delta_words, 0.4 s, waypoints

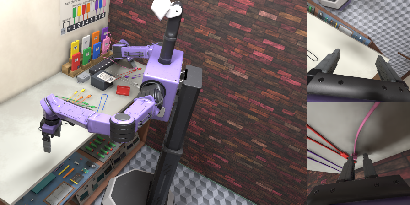R 61 1187 2039, 50 83 26, -47 1 88, 25. L -272 1016 965, 0 100 0, -16 0 -99, 94. Base. Camera 1215, 11 59 80, 98 -18 0

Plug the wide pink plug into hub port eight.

R up 23 tipaway 0 L right 0 B500500500
